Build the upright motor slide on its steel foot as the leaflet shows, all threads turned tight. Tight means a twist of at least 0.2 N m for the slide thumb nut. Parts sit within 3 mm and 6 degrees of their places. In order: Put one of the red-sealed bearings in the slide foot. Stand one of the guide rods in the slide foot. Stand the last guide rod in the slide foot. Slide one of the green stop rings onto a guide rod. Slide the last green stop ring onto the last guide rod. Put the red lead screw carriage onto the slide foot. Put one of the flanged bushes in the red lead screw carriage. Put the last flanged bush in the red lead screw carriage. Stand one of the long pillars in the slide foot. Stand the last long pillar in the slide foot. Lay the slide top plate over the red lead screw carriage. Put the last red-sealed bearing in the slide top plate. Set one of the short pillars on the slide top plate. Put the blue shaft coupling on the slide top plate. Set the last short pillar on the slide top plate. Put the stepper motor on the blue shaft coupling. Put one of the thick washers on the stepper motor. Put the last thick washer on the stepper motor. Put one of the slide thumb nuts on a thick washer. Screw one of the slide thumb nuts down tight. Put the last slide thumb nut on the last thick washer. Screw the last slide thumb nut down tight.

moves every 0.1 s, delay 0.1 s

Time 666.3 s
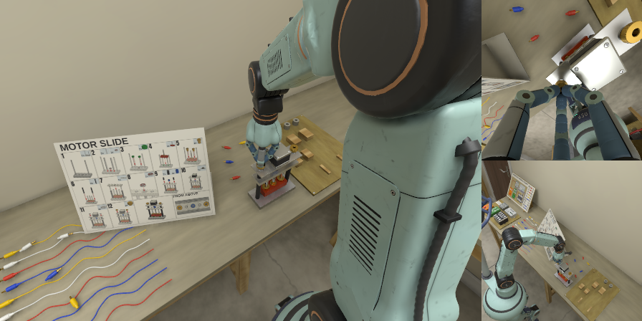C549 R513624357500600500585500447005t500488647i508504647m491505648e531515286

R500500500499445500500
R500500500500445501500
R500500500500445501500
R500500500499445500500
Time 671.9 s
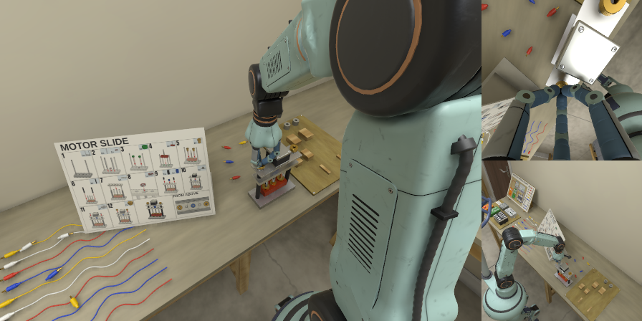C548 R513625357500600500547500412004t500488647i509503646m492505646e530515287

R501510500500501500500
hold
R501509500
R501503500
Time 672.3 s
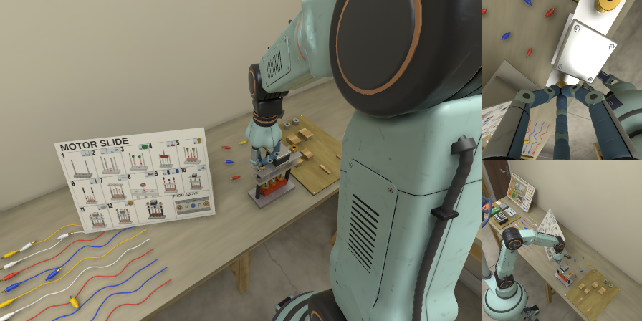C548 R513625357499600501545501411004t500488647i509503646m492505646e531515287

R501497500499497499500
R501497501500478500500t500500499
R500498500500457500500t500499500
R500499500500447500500
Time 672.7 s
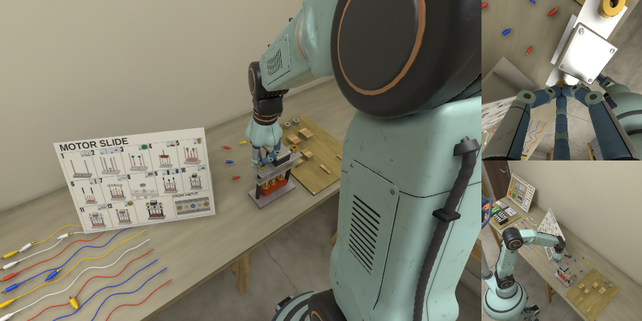C549 R513624357500600500557500418004t500490646i508504647m491505648e531515286

R500500500500446500500
R500500500500445501500
R500500500499444501500
R500500500499445500500
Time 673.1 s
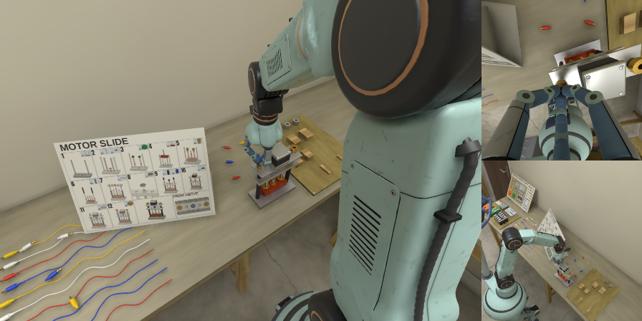C549 R513624357500600500599500485005t500489646i508504647m491505648e531515285

R500501500500445500500
R500501500500444500500
R500500500500445500500
R500500500499445501500
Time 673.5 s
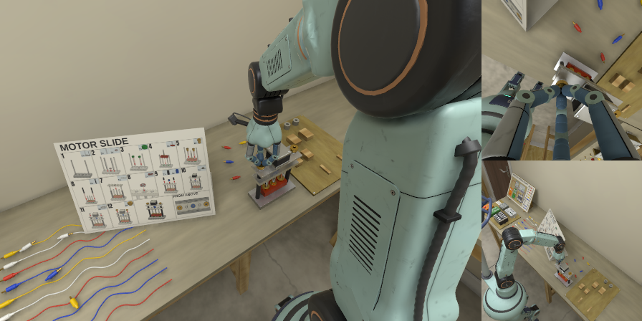C549 R513624357500600500577500563005t500489646i508504647m491505648e531515286

R500500500499445501500
R500501500500445500500
R500500500500445500500
R500500500499445500500
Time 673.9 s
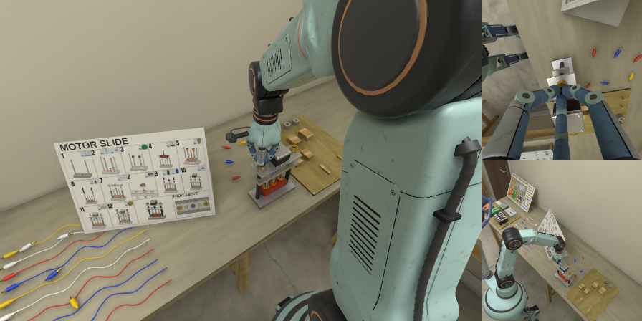C549 R513624357500600500505500600005t500489646i508504647m491505648e531515286

R500500500499445500500
R500501500500445500500
R500500500500444501500
R500500500499444501500
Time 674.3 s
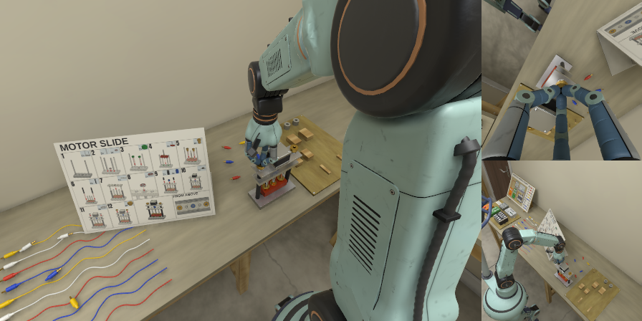C549 R513624357500600500430500571005t500489646i508504647m491505648e531515286

R500500500500445500500
R500500500500445500500
R500500500500444500500
R500500500500445500500
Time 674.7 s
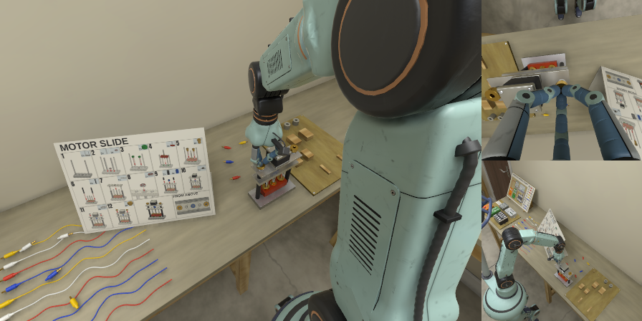C549 R513624357500600500400500495005t500489646i508504647m491505648e531515286

R500500500500446500500
R500500500499445500500
R500501500499445500500
R500501500500445501500
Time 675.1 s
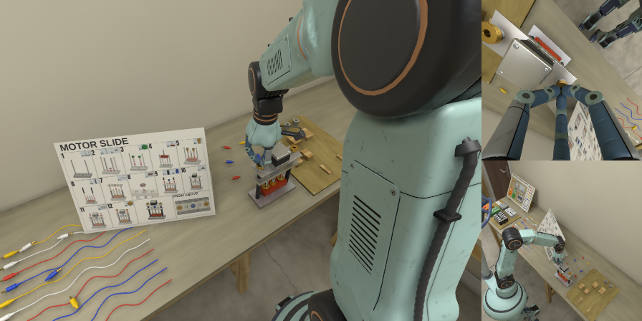C549 R513624357500600500437500423005t500489646i508504647m491505648e531515286

R500501500500449501500
R501508500500467500500
R500516500500492500500
R501515500500522500500
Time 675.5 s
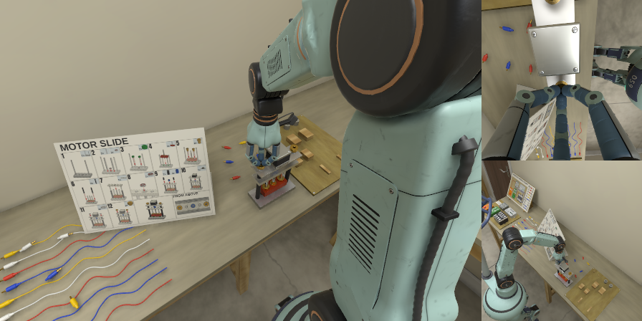C549 R513625357500600500500500400004t500489646i508504647m491505647e531515287

R501514500500545499500
R501514500499554499500t500500501
R501514500499556499500
R501514500499557499500
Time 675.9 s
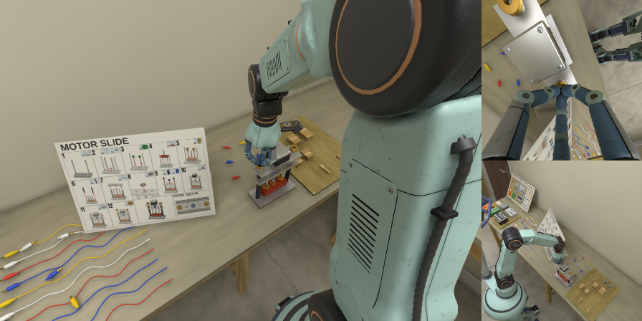C548 R513625358500600501451501413004t500489646i509503646m492504646e530515287

R501514499499557500500t500499501
R501514499499556500500t500498502
R501514499499556499500
R501514499499557499500
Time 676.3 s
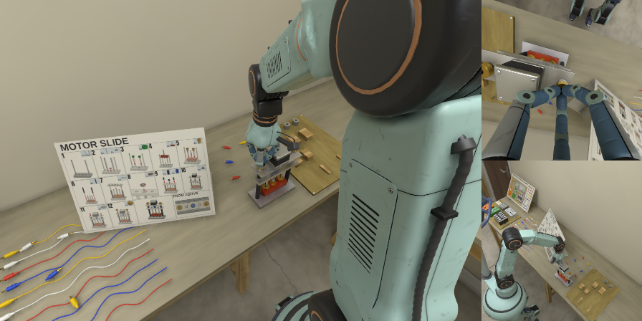C548 R513625358499600501402500478004t500489646i509504646m492505646e530515287

R500514499499557500500
R500514499499557500500
R500514499499556500500t500498500
R500514499499557500500
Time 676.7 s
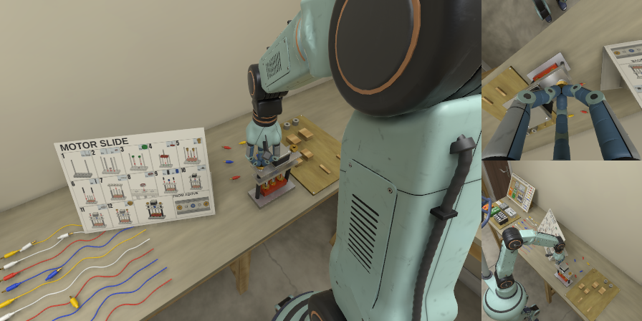C548 R513625358500600501418500558004t500489647i509504646m492505647e530515287

R500514499499557500500t500497500
R500514498499557500500t500497501
R500514498499557500500
R500514498499557500500t500499502
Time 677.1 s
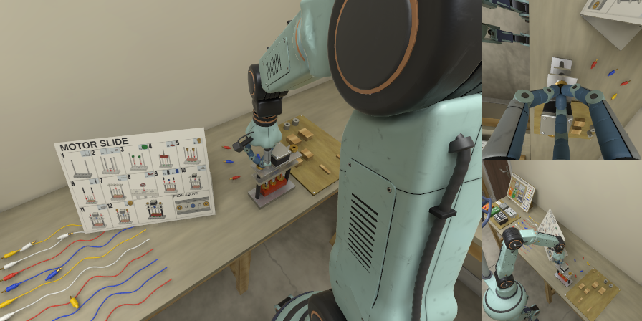C548 R513625358500600501488499599005t500488646i509503646m492504646e530515287

R499513498499557500500
R499513499499557500500t500501501
R499514500500557500500
R499514500500556500500
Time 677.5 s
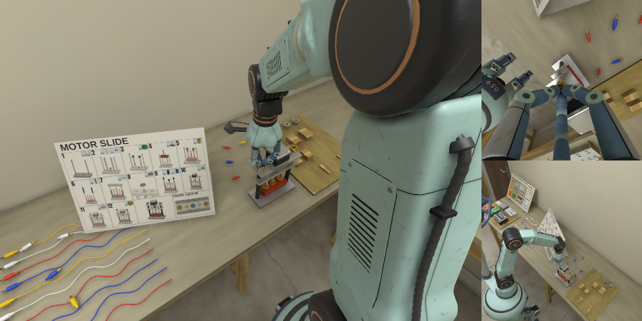C548 R513625357500600500566500575004t500489646i509504646m492505646e530515287

R500514500499556500500
R500514500499557500500t500499501
R500514500500557499500t500498501
R500514500500557499500
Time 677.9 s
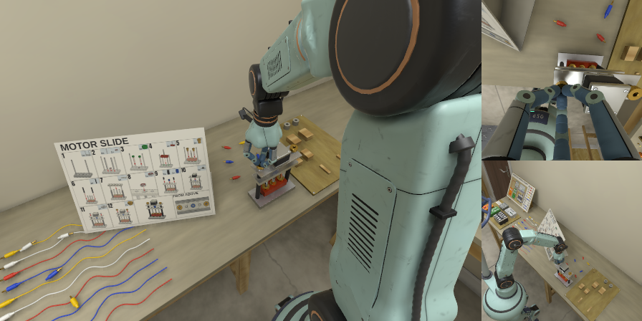C548 R513625357499600500600501502004t500489647i509504646m492505646e530515287

R500513501499557499500
R500513501499557500500
R500513501500552499500
R500513500500533499500t500501499
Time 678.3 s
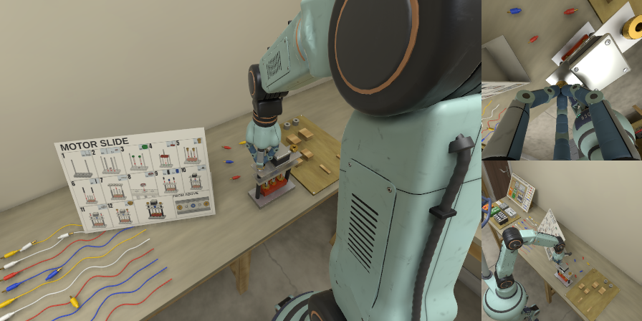C548 R513625357499600500569501427004t500488647i509502646m493505646e530515287

R500512500499513500500
R501512500499504500500t500502499
Rt500503499m497500502
Rt500504499
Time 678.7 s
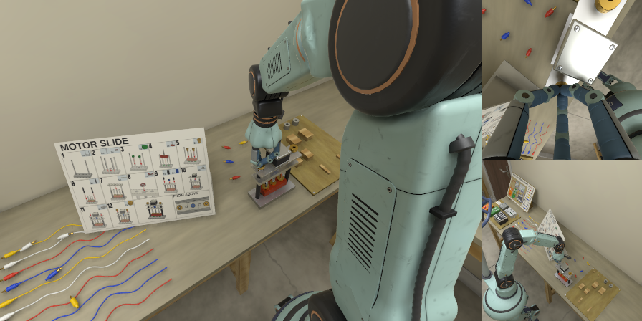C548 R513626357500600501545501411003t500487647i509501645m494505645e530515287

R500511501t500505499
R500504500
R500497500499497500500
R501496500499480500500t500500499
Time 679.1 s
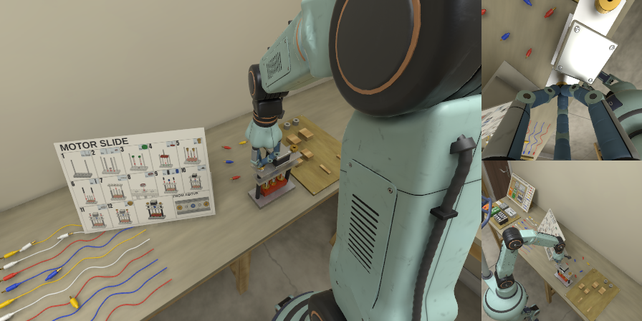C549 R513625357500600500546500411003t500488647i508502646m494505646e531515286

R501497499500461500500
R500499499500453500500
R500500500500451500500
R500501501500450500500
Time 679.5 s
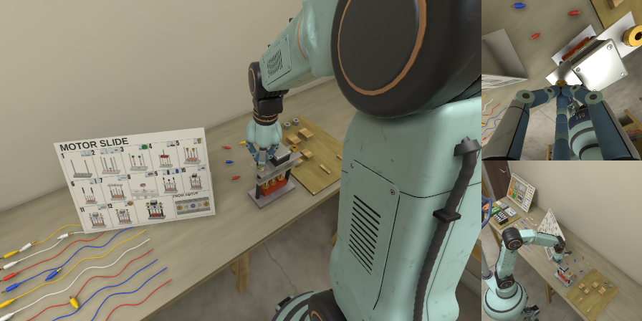C549 R513624357500600500587500450004t500488646i508504647m492505647e531515286

R500501500500450500500
R500500500499450501500
R500500500499450501500
R500501500500450500500
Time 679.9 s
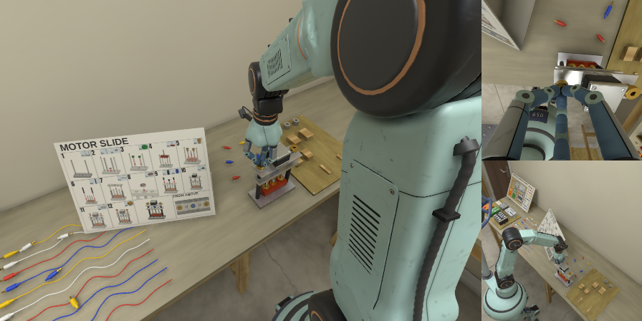C549 R513624357500600500597500523004t500488646i508504647m492505647e531515286

R500501500500450500500
R500500500500450500500
R500500500499450500500
R500500500499450501500
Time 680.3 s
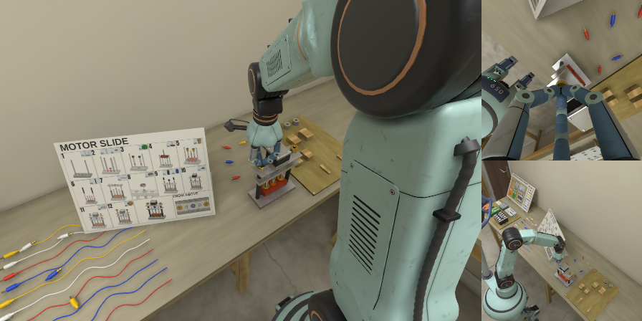C549 R513624357500600500555500583004t500488646i508504647m492505647e531515286

R500500500500450501500
R500500500500450500500
R500500500500450500500
R500501500499451500500
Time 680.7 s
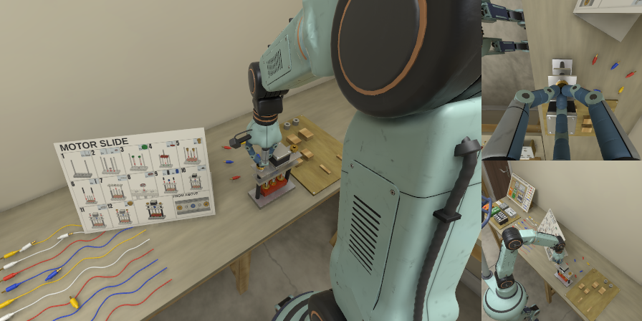C549 R513624357500600500483500599004t500488646i508504647m492505647e531515286

R500502500499453500500
R500511500500470500500
R500519500500493500500
R500518498499520500500
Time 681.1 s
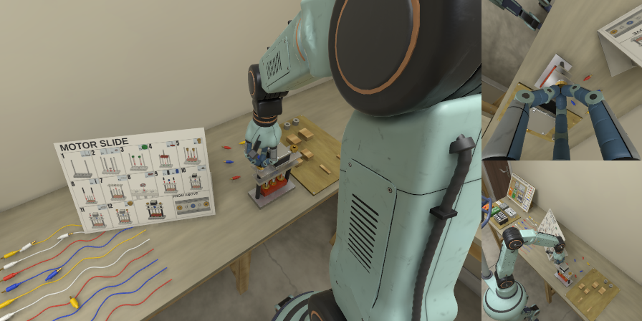C549 R513626358500600501435499576003t500488646i508503646m492503646e530515287

R500518499499540500500t500500501
R500517499499549500500t500499503
R500517498499551500500
R499517498499552500500t500497504
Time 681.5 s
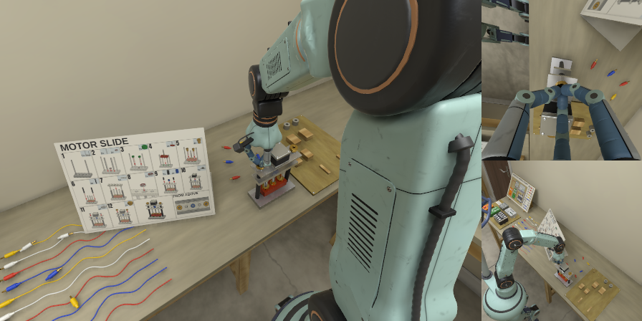C548 R513626358500600501486499599002t500491646i510502646m494506646e530515287

R499517499499552500500t500494505
R499518500499552500500
R499518500499552500500
R499518501499552499500
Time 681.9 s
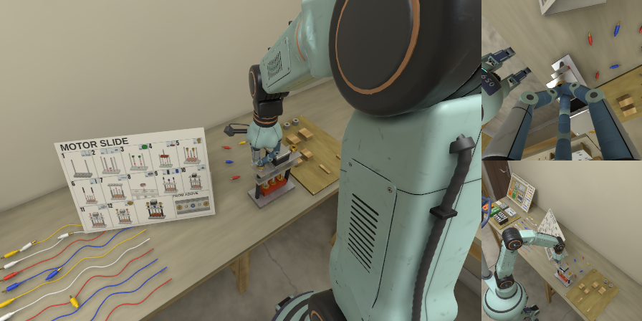C548 R513625358499600501557500582002t500494646i512500646m496508646e530515287

R499518501499553499500t500490501
R499517501500552499500t500487500
R499517501500552500500
R498516500499551500500t500494502m495497502
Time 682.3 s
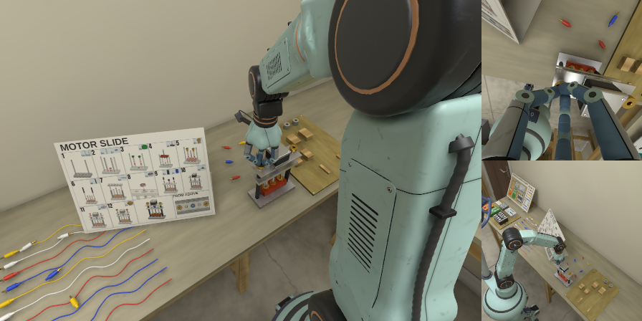C548 R513626358500600501598500519004t500489644i510496644m497508644e530515287

R498515500499551500500t500499503
R499515500499552499500t500501504
R500515500499551499500
R502515501499551499500t500497505
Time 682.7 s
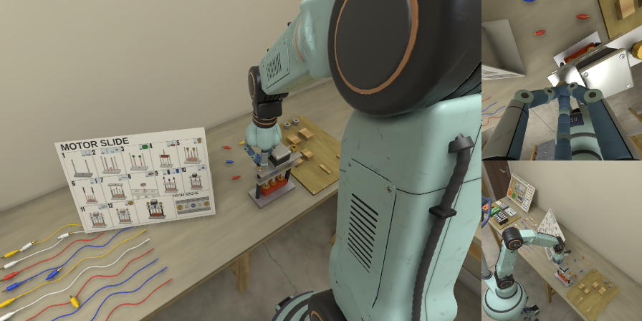C548 R513626358499600501585501447000t500492644i509498644m498506644e531515287

R503515500499548499500
R503516500498531499500
Rt500494504
R504516500498503499500t500495503
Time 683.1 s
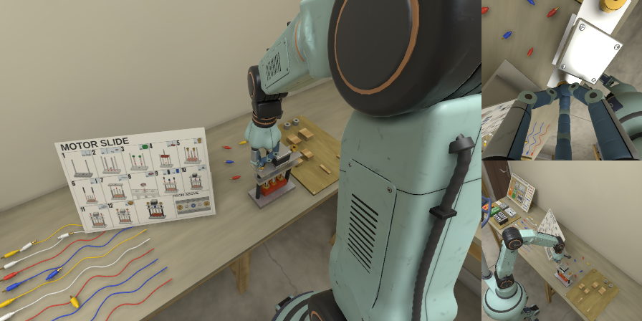C548 R512626358499600501546502411000t500494644i509499645m498507644e530515287

hold
R504514500
R504506500
R504495499
R503482498
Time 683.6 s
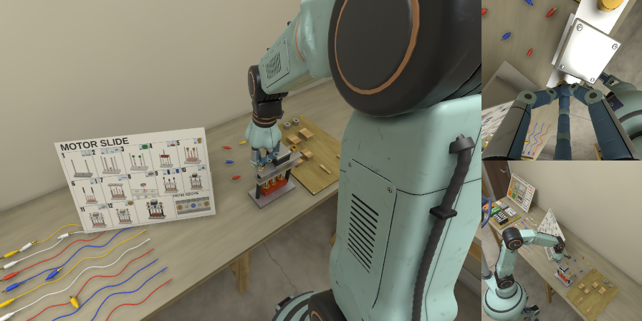C548 R513626357500600501545501411000t500492645i509500645m496506645e531515287

R503470496500498500500
R507468488500493500500
R513471480500489500500
R516476476499486500500
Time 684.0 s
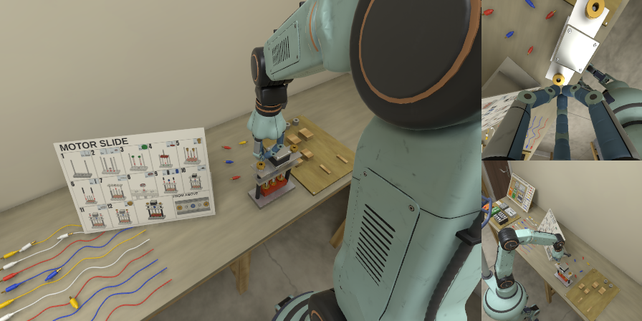C549 R515615354500600500549500413004t500489647i509504647m493505646e533513279

R516479475499484500500
R516482475499484500500
R516483475500485500500
R515485477500487499500
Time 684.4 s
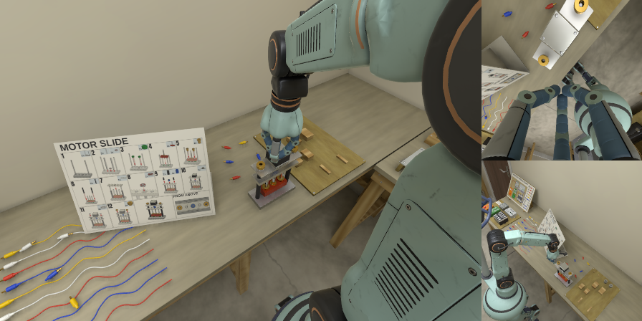C549 R522605344499600500568501427004t500489647i508504647m493505646e536510265

R512488481499489499500
R506493490499493500500
hold
hold
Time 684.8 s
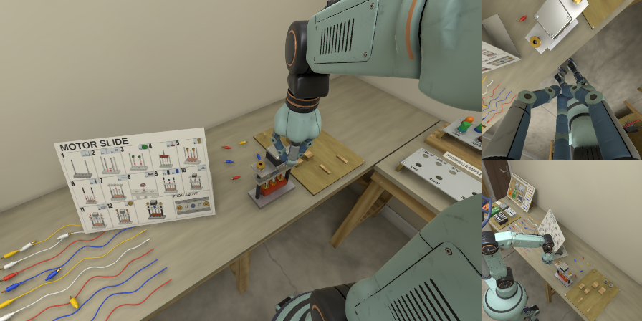C549 R527600336500600501579501439004t500489647i508504647m493505646e538509254

hold
hold
Rt500490504i509505504m491505504
Rt500467507i529517507m470517507
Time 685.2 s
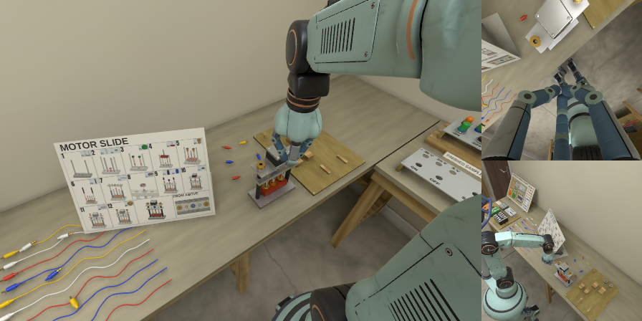C549 R527600336500600500579500439004t500489648i509504647m492505647e538509254

Rt500451504i549529504m450528504
Rt500445496i552531496m447530496
Rt500459493i537522493m462521493
Rt500477494
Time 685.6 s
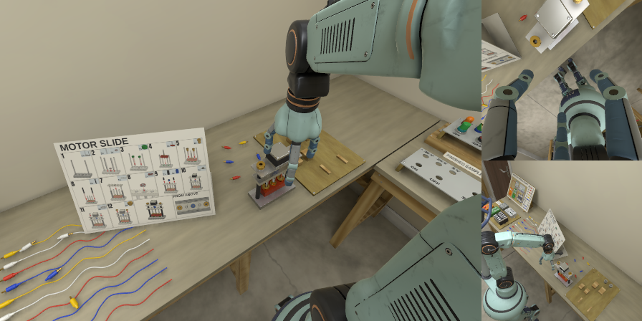C549 R527600336500600500579500439119t500432651i558533652m442534651e538509255

Rt500491497
hold
Rt500500499i501501499
hold
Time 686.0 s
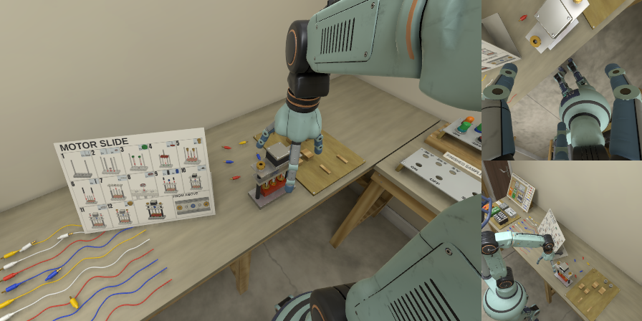C549 R527600336500600500579500439142t500418647i570540647m429541647e538509255

hold
hold
hold
hold
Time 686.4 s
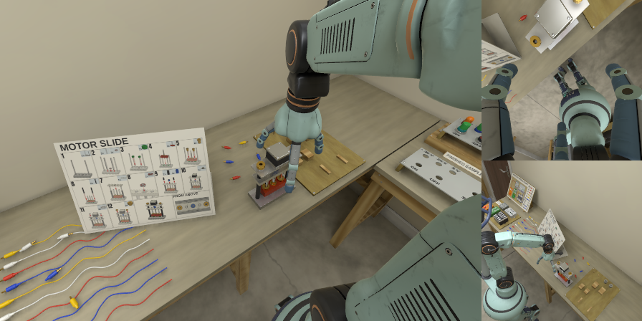C549 R527600336500600500579500439142t500418646i571541647m429541647e538509255

hold
hold
hold
hold
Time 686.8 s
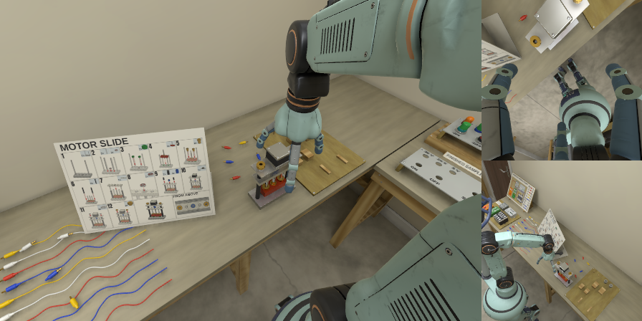C549 R527600336500600500579500439142t500418646i571541647m429541647e538509255

done
